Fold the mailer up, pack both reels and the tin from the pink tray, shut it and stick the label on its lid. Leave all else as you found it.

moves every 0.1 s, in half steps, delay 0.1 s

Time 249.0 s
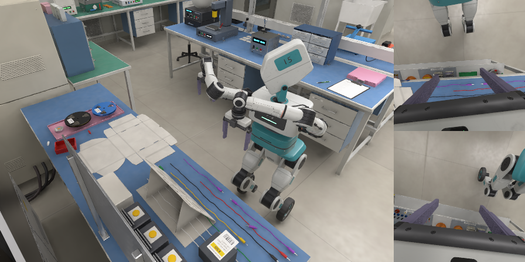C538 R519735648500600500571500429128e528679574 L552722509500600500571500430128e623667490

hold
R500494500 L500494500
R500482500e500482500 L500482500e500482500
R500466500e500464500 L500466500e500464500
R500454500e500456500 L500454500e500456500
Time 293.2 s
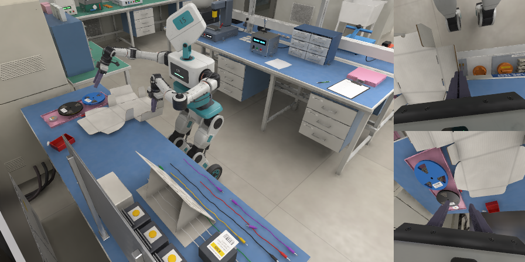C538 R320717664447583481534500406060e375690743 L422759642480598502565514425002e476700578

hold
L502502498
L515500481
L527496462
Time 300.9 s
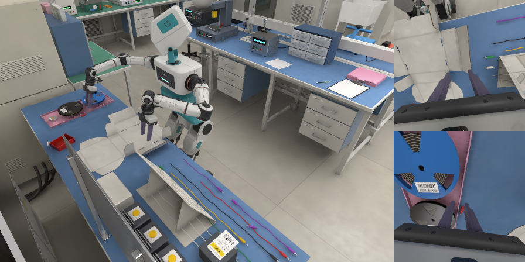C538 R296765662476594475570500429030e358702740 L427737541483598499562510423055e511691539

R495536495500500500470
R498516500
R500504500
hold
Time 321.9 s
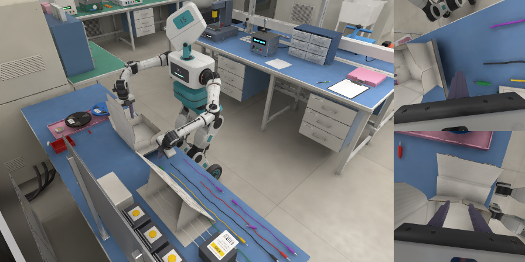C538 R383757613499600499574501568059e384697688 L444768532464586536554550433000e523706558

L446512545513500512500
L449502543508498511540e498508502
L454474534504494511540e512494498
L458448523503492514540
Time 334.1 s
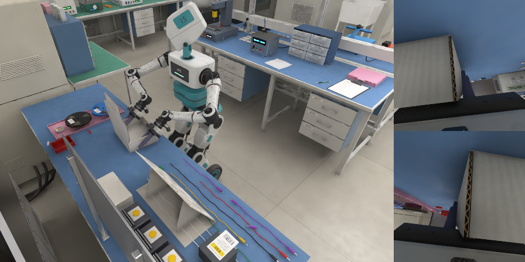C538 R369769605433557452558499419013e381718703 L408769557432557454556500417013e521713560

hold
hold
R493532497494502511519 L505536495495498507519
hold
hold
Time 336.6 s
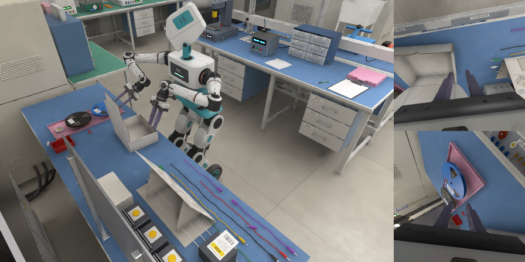C538 R355750653419555481559576473044e373694728 L432737567464588470564500423038e525689557

R490534551552486506500e501486496
R492524540542490504500 Le502496500
R496512519
hold
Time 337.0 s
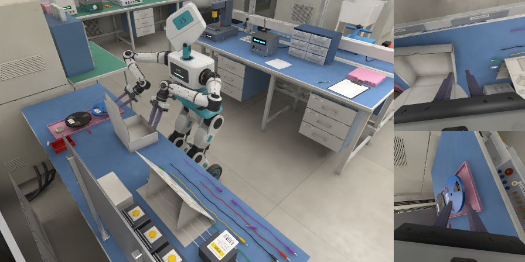C538 R353756662417556493556583505044e373691727 L432737567464588470564500423038e525688557

R500502500500500500500
hold
hold
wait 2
L502500502
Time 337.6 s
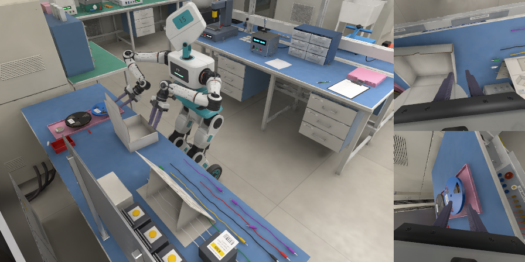C538 R353756662417556493556583505044e373692727 L432737567464588470564500423038e525688557

R500502498
hold
L500500500
R500500500
R496502501
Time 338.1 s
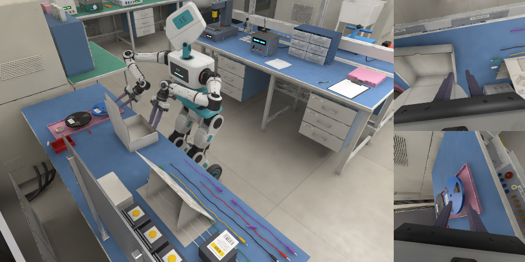C538 R353757662417556493556583505044e373692727 L433737567464588470564500423038e525688557

R477516498
R458530496
R450536496
R453536497
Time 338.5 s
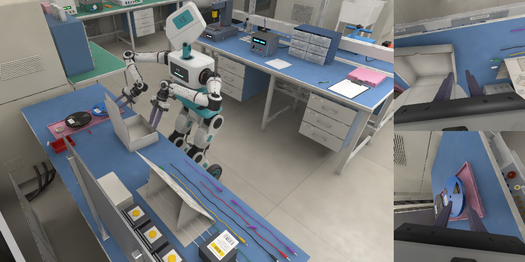C538 R345762661417556493556583505044e373694729 L433737567464588470564500423038e525688557

R463528497
R473516497500498500490
R487496498499498504500
R500476500500500508476
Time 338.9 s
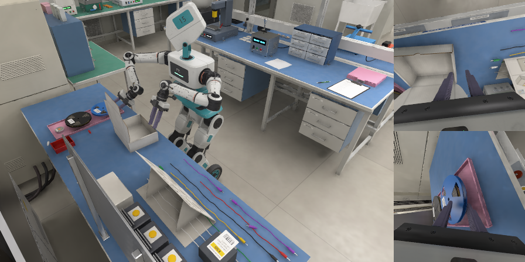C538 R339765661417555493554584505044e373695730 L433737567464588470564500423038e525688557

R504464499498500513500
R502460500497500517462
R498460500499500516500
R498468500501500514500
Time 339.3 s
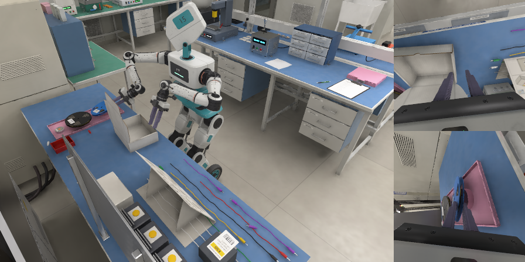C538 R339757661411545492545589504016e373694729 L433737567464588470564500423038e525688557

R500482500500500508500
R500488500
R498466500e501476506
R498442498
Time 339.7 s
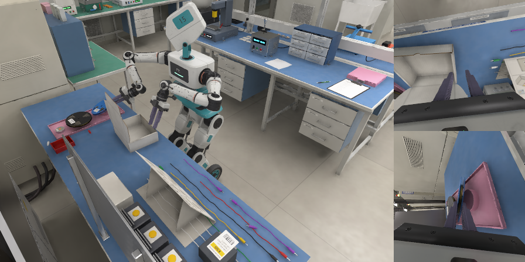C538 R339753661409541492541591504013e373694728 L433737567464588470564500423038e525688557

R498438490
R497446484
R497464486 L500500500
R496480493
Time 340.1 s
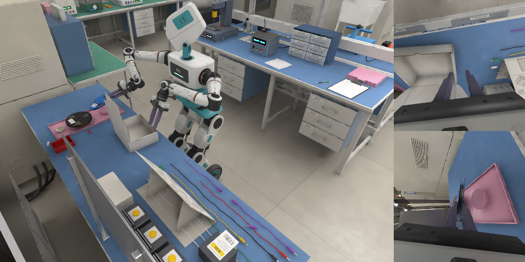C538 R339740659409541492541591504013e373687730 L433737567464588470564500423038e525689558

R497490496
R500498498
hold
hold
R488488492503480493500
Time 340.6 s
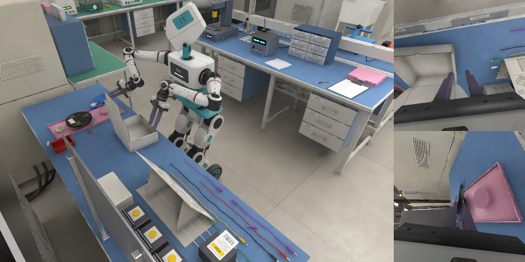C538 R338738658409541492541591504013e374686729 L433737567464588470564500423038e525689557

R476476482507460486500
R474470481509450484500
R475470478507450486500e526484599
R478468480507450486500
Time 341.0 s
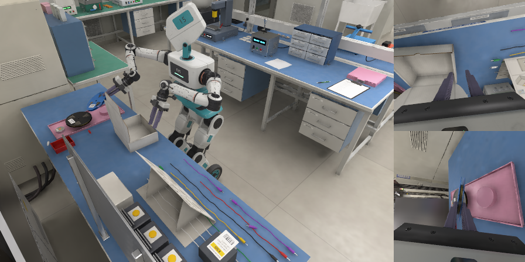C538 R334734654420551469546586521013e377682750 L433737568464588470564500423038e525688558

R482470481507450484500
R491472487506452487500
R507474493506452491500
R527480501505450493500
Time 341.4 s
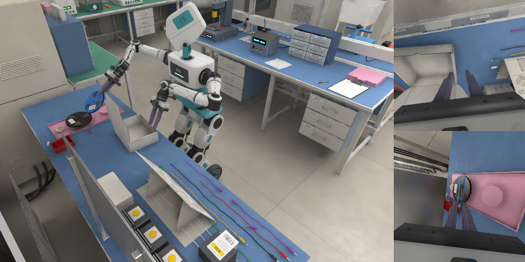C538 R331728651442561446543579543013e383682762 L433737567464588470564500423038e525688557

R544486508503448495500
R564490514502448498500
R579494517502450500500
R587498507500454500500
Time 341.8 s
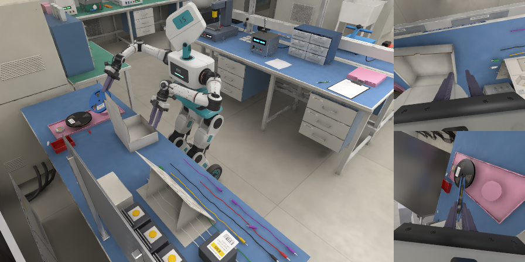C538 R340725652466564432529577557013e387685770 L433737568464588470564500423038e525688557

R589500495500456500500
R585502475500462500500
R583504457500468500500
R577502438500474500500e475470458
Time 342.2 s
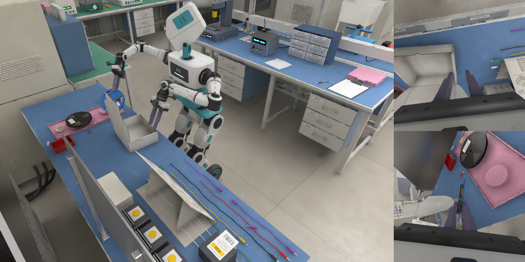C538 R359725651489564424509577563013e389688774 L433737568464588470564500423038e525688557

R572500423500480500500
R569500415500484500500
R568506411500486500500
R564510412498488500500e471470416
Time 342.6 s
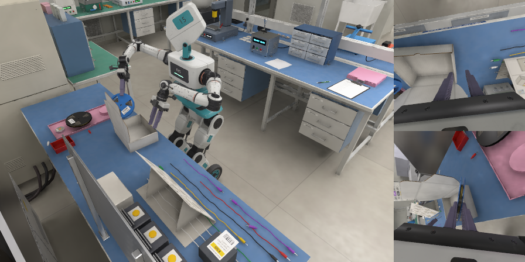C538 R375725635501564424498576564013e383681761 L433737567464588470564500423038e525689557

R560512413496492499500e479468412
R556520413494496499500e483474414
R551528417492500500500e487482413
R545538426490500500500e490498418
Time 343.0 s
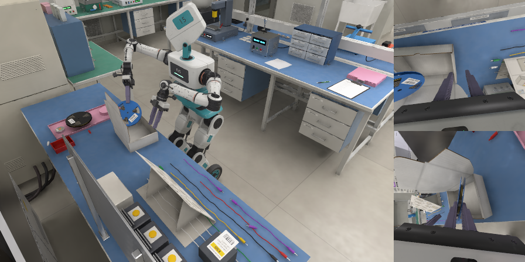C538 R389728616507563423494578563013e377674742 L433737567464588470564500424038e525689557

R541544437490500500500
R533552449487500498500
R524558458487502498500
R513558473487502498500
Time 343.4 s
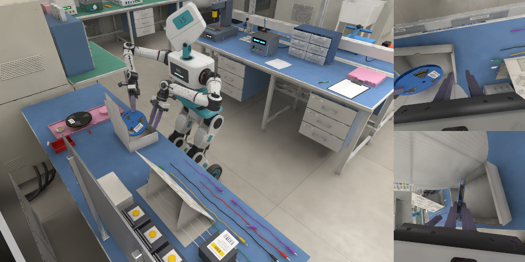C538 R398738601507557418494582557013e375678726 L433737567464588470564500424038e525688557

R507552484487500498500
R500548492487500498500
R499542494489502498529
R499524496
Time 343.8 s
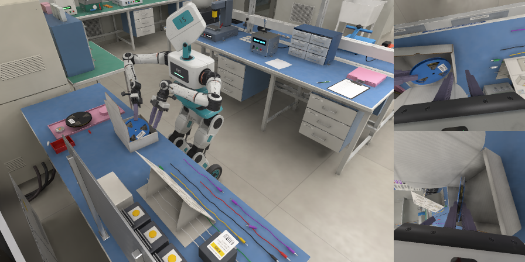C538 R401750597508550414495587549013e373697724 L433737568464588470564500423038e525688558

R499504496502500502500
R501500496509500502500
R500508500516500501500
R499526506525500501500
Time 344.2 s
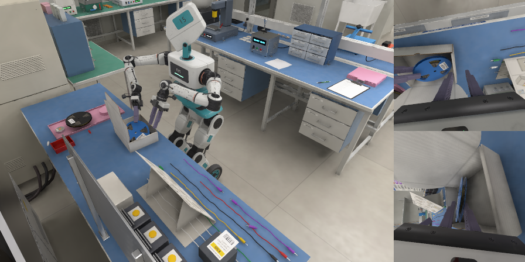C538 R401753596507552415496585552042e373696721 L433737567464588470564500424038e525689557

R500536510529500502500
R499542515533500504500
R497540515533500504500
R496538513533500504500
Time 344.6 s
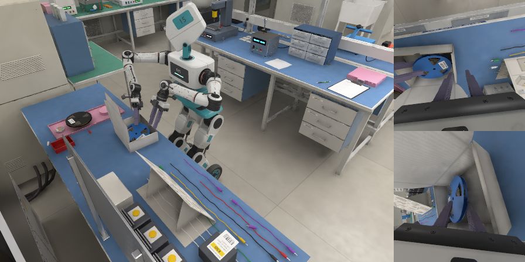C538 R401760598507567426494574567042e375685713 L433737567464588470564500424038e525689558

R497536515533500504500e524456446
R500526520531500502500e521466459
R501516524529500502500
R500508518519500502500
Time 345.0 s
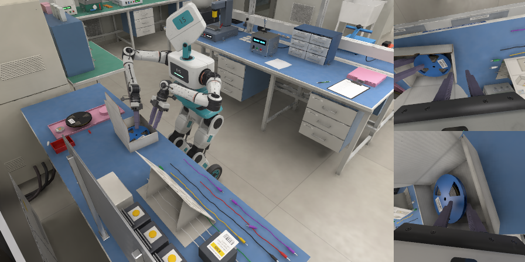C538 R400768602505585447493553584042e380675701 L433737567464588470564500423038e525688557

hold
hold
hold
R498464513
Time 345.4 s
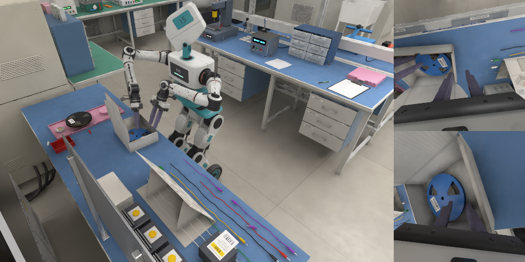C538 R400768603504588452492548587042e380675700 L433737568464588470564500423038e525689557

R498426529
R497402537e499452559
R494402540e502454563
R474414546498506498500e500466573
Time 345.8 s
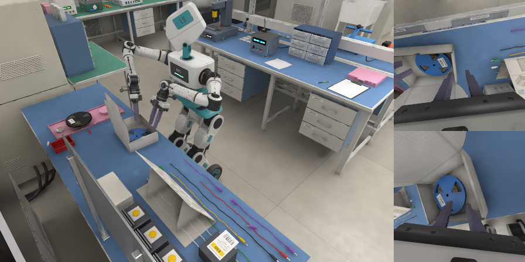C538 R399752610504587451492549587042e380668709 L433737568464588470564500423038e525689558

R450434555496516499500
R418464561492524500500
R397490565490530500500e496514595
R389500567490534500500e498528592
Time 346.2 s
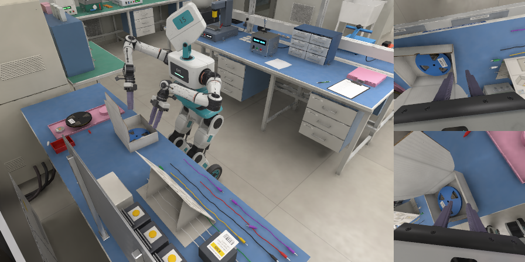C538 R385740622497585447504553585042e379664727 L433737567464588470564500423038e525689557

R388502563488534502500e497544586
R389510546487538505500
R392518523487542505500e495536527
R398526498485548507500e489534494
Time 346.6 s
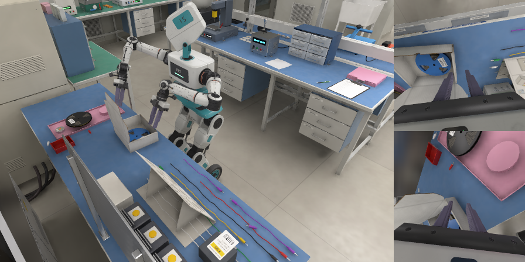C538 R361742634480579442526561575042e379672746 L433737568464588470564500423038e525688557

R403532482485552509500e485526464
R407532482484554513500
R406530490485554515500
R411530501487554515500
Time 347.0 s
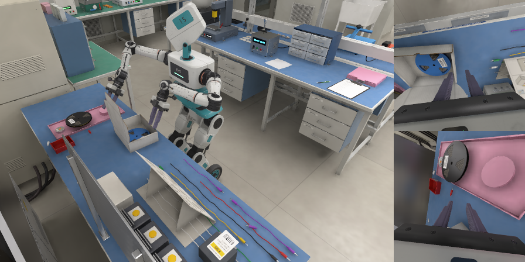C538 R339749631453570447546571553042e376678740 L433737567464588470564500423038e525689558

R416530510487554517500
R428526518489550516500
R441522522493542514500
R460514516494530511500
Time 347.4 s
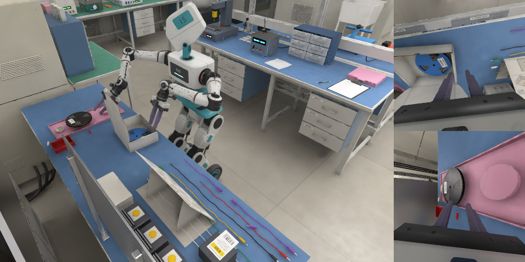C538 R320755635426559466553581524042e373688728 L433737567464588470564500423038e525689558

R480508510497516507500
R493502504499508504500
R498500500500502502500
hold
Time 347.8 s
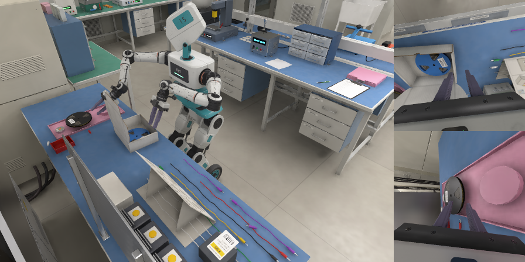C538 R318756636422555472552583519042e373690725 L433737568464588470564500423038e525689558

hold
R478516492
R456532484e501510473
R451538481
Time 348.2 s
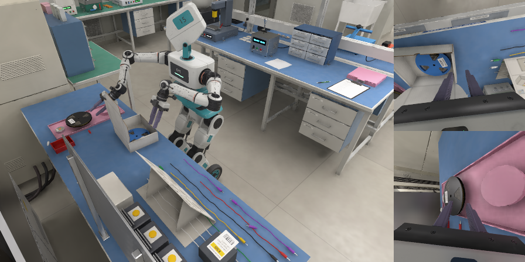C538 R313760635422556472552583519042e373691722 L433737568464588470564500423038e525689558

R454534483
R463526487
R474518491500500500492
R489496494498500502500
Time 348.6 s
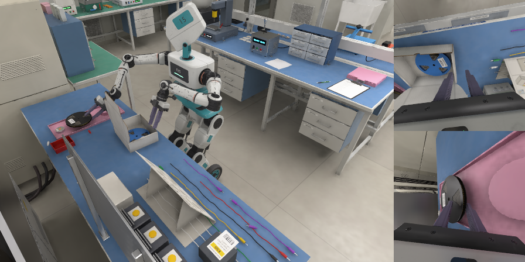C538 R304766632422556472552583519042e374695716 L433737567464588470564500423038e525688557

R502476498497500507478
R502462502494500513500
R502460502493500516470
R498462500495500515500
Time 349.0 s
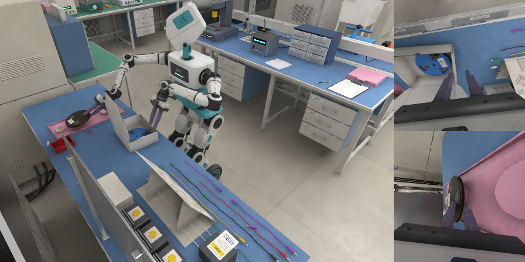C538 R304758632417547470544588516018e373694719 L433737568464588470564500423038e525688558

R498470498496500513500
R498484498497500507500
R498490500
R500468502e500474502
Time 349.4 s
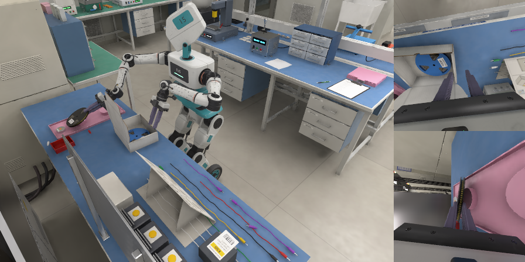C538 R304753631414541469538591514013e373695720 L433737567464588470564500423038e525689557

R502442502e500464512
R509436502e501466514
R513448506
R513466504500500502500
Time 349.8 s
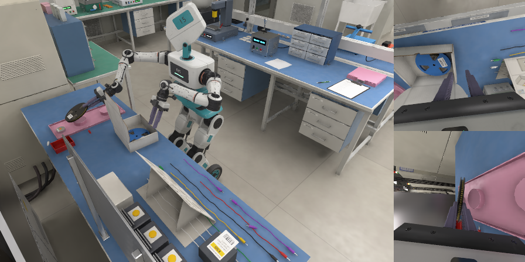C538 R306741632414541469539591514013e374687723 L433737568464588470564500423038e525689558

R509480502
R502492502
R500496500
hold
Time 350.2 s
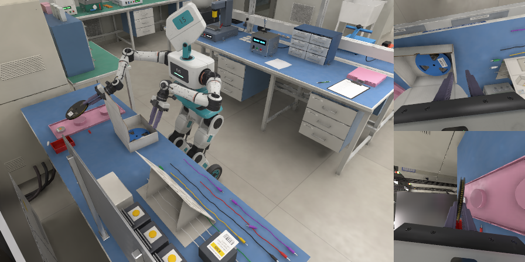C538 R307738632414541469538591514013e374686724 L433737568464588470564500423038e525689558

hold
R494450489502486498500
R488400480503472493500
R493384485504466491500
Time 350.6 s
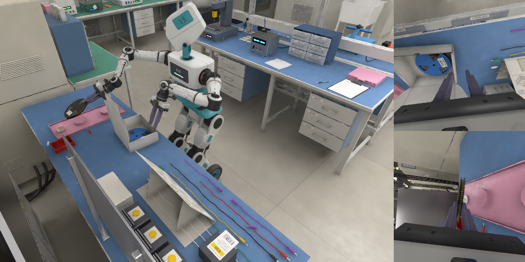C538 R305728630419544461539590519013e374681728 L433737567464588470564500423038e525689557

R507396493505464493500e516446552
R528414507507458493500
R549428523509452492500
R569444537509450492500
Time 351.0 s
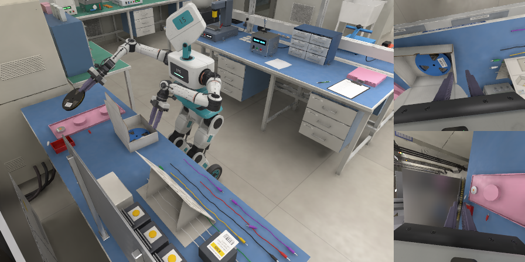C538 R309710631435550443537587534013e377672738 L433737567464588470564500423038e525689558

R585458547509448492500
R598474554511450494500
R608490560511452494500
R610516560509458494500
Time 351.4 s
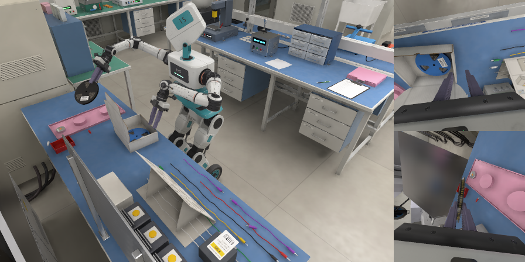C538 R328701642462557427525582551013e382674757 L433737567464588470564500423038e525689558

R607538556509464496500e529538566
R602552543509468496500
R599556527507472496500
R590556501506478499500
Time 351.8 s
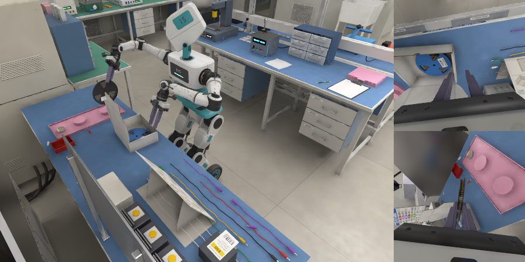C538 R351709652483562423512578561013e388682771 L433737568464588470564500423038e525689558

R582546472504482499500
R576538442504484497500
R570534423502486500500e469468447
R567532417500488500500e469460435
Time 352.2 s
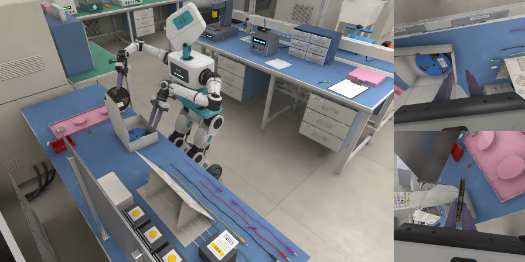C538 R370719641495564424504577564013e386682767 L433737567464588470564500424038e525688558

R567530417500488500500
R563530416498490500500
R559530415496494499500
R557530415496496499500e480474408
